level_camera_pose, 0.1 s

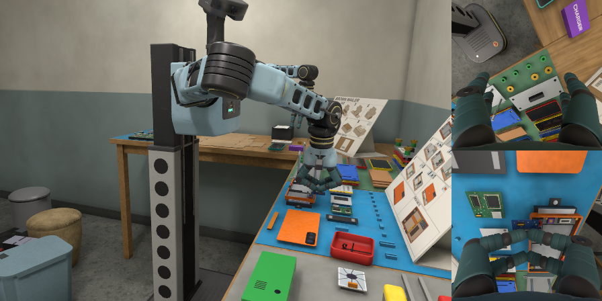R 258 283 802, 5 99 15, -95 0 31, 0, tips 19 -7 109, 19 8 109, -19 6 108, -19 -6 108. L 349 167 1343, 0 100 0, 76 0 65, 112, tips 19 66 131, 19 -66 131, -19 -66 131, -19 66 131. Base. Camera 321, 0 21 98, 100 -1 0
R565571450505599515405500531000t500500500i500500500m500500500r500500500 L587542586500600500576500565112t500500500i500500500m500500500r500500500 B500500500

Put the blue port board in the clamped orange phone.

R565571470506598516406500533000t500502498i500495497m500497498r500503498
